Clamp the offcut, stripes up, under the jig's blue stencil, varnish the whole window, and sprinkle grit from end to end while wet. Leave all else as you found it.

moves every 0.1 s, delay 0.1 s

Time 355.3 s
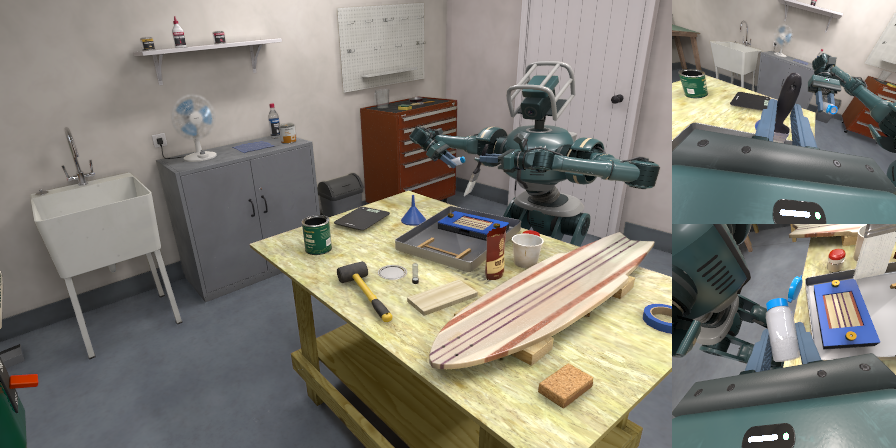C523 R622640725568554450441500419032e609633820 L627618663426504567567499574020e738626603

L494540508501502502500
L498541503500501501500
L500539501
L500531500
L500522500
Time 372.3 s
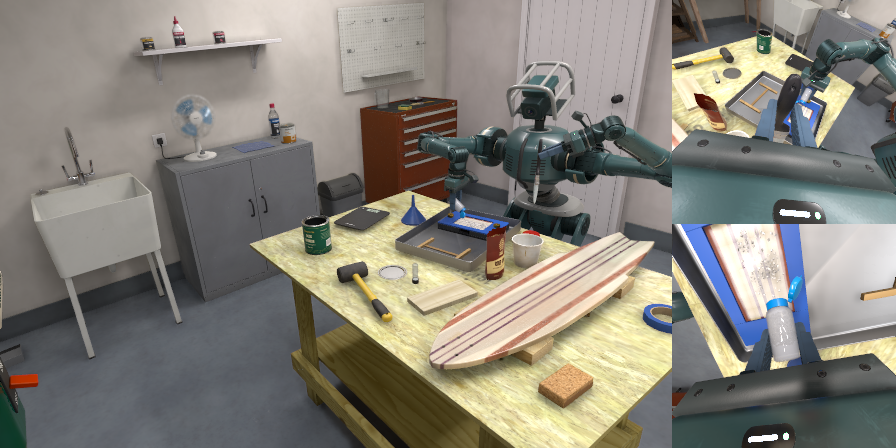C523 R608669678496600504432500427032e595620748 L663607619415541533537500593021e770627609

R486499514
R490499511501500501500
hold
R494500506501500501500e500496505
R487500514
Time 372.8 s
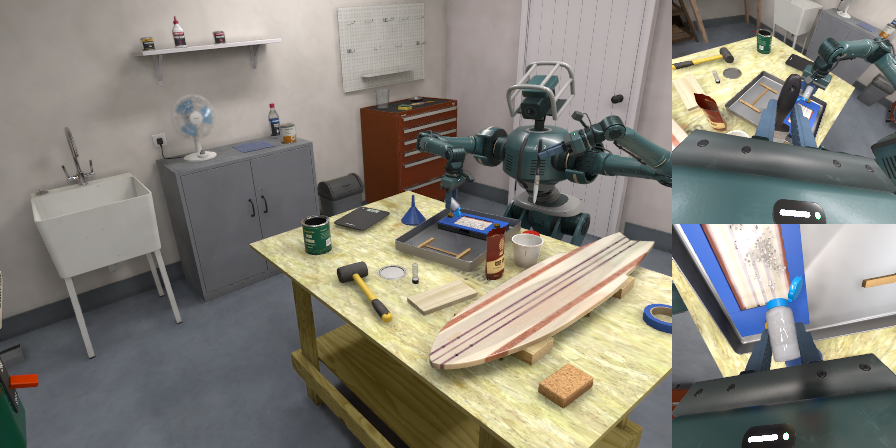C523 R604669681494600505432500427032e594619752 L663607619415541533537500593021e770627609

R494499510501500500500
R506499502501500501500
R507499506501500502500
R502499514501500501500
R506500510501500500500
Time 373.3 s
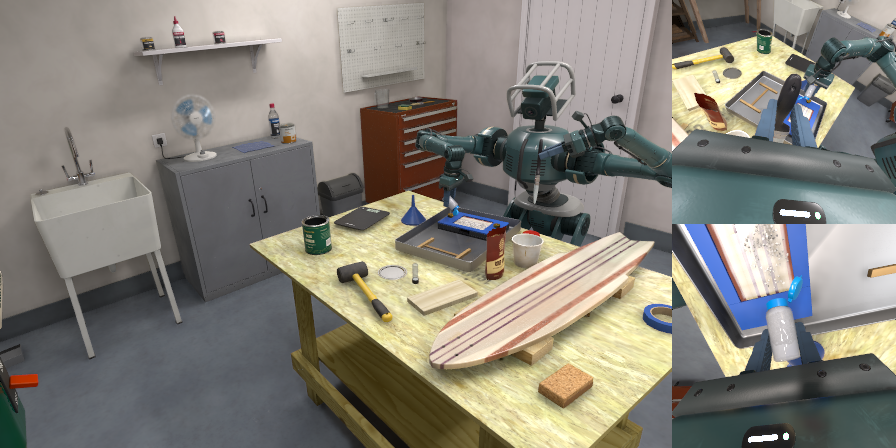C523 R603669686492599507432499427032e593618755 L663607619415541533537500593021e770627609

R514500502501500500500
R511499506502500501500
R503499514
R506500510501500501500
R514500501
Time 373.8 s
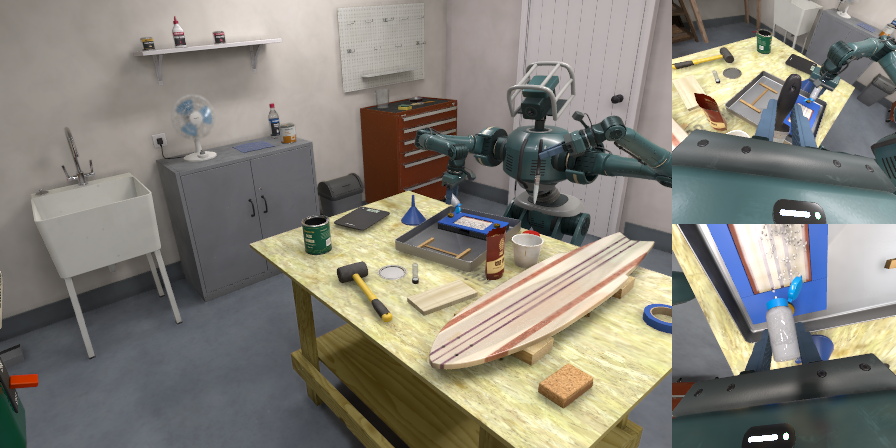C523 R607669691491599509432500427032e593618759 L663607619415541533537500593021e770627609

R511499501501500501500
R501499505
R498500505
R499500502
hold
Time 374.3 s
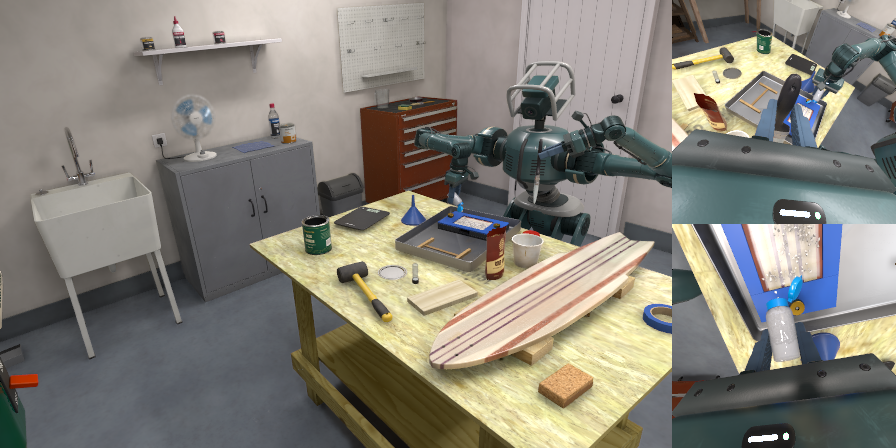C523 R610668693489599510431500427032e593617759 L663607619415541533537500593021e770627609

hold
hold
R509500491501500501500
R516500483
R511499489501500501500
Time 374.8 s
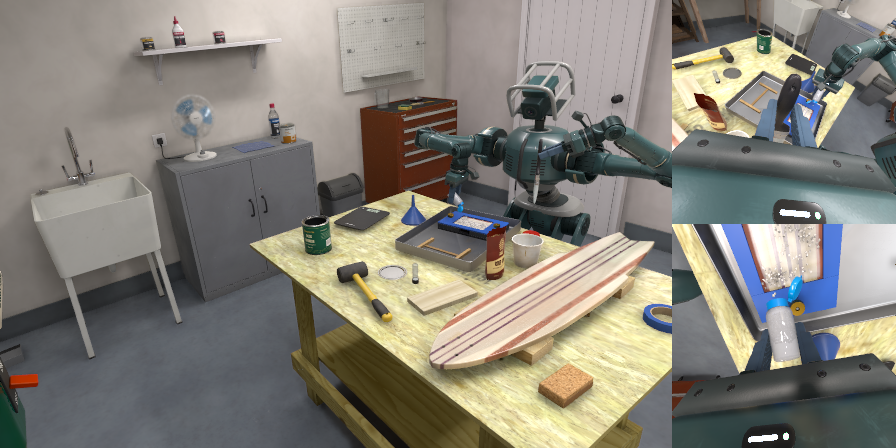C523 R611668692489599510431500427032e593617757 L663607619415541533537500593021e770627609

R502499498501500501500
R506500494
R514500485501500501500
hold
R503499497501500501500
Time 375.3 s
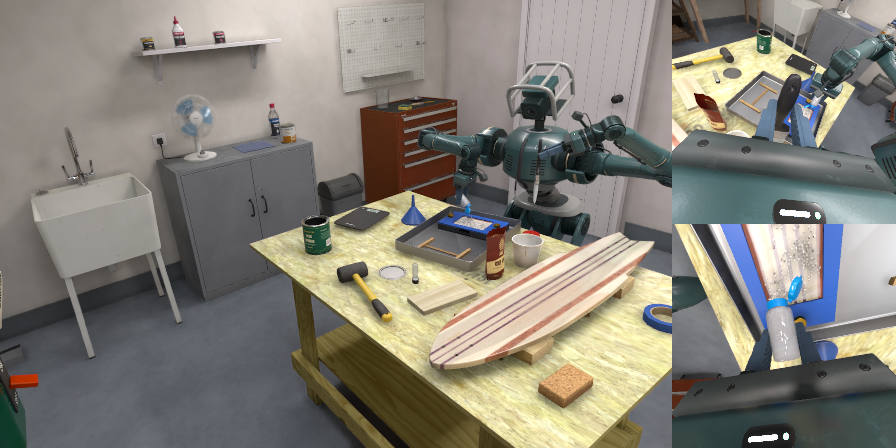C523 R617668686487598512431500427032e596616749 L663607619415541533537500593021e770627609

R507499494
R515499486501500501500
hold
R502500497501500501500
R506500493e505495490
